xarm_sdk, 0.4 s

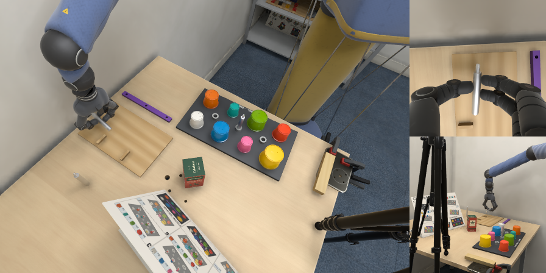R 392 -1032 80, -12 -16 -98, -81 59 0, 11, tips 0 -19 158, 15 14 160, -15 15 160. Base. Camera 831 -668 783, -49 4 -87, -5 100 7
arm.set_servo_cartesian([392.2, -1032.4, 80.5, 180.0, -11.5, -126.3])
arm.set_gripper_position(60)
arm.move_thumb(0.0, -18.7, 158.1)
arm.move_index(15.2, 14.4, 160.1)
arm.move_middle(-15.2, 14.5, 159.8)
base.move(0.0, 0.0, 0.0)

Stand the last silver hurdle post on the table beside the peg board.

arm.set_servo_cartesian([408.7, -1048.2, 91.8, 180.1, -23.0, -109.2])
arm.set_gripper_position(0)
arm.move_thumb(0.0, -14.9, 155.8)
arm.move_index(15.2, 10.7, 158.6)
arm.move_middle(-15.2, 11.2, 157.8)
base.move(0.1, 0.0, 0.0)
